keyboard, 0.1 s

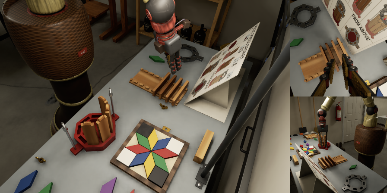R 129 526 624, 28 94 20, 56 1 -83, 19. Base. Camera 719, 2 75 66, 100 -3 0

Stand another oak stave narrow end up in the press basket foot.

> d15 f18 w7 k3 q5 j3
